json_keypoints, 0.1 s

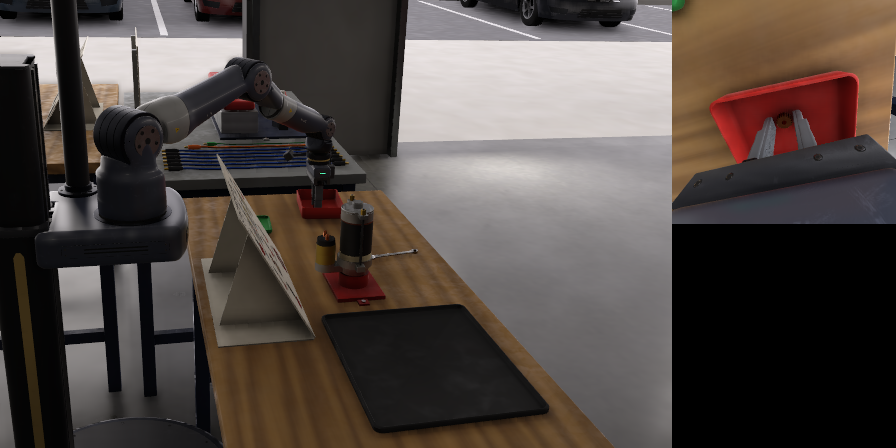R 567 408 22, -1 0 -100, 1 100 0, 28. Base. Camera 75 -1634 783, 24 90 -36, 97 -24 4
{"arm": {"points": [567.7, 408.7, 142.0, 566.6, 384.6, 22.0, 567.1, 432.4, 21.9]}, "base": [0.0, 0.0, 0.000]}

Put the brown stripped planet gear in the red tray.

{"arm": {"points": [568.2, 409.0, 166.2, 567.0, 384.8, 46.2, 567.5, 432.6, 46.1]}}
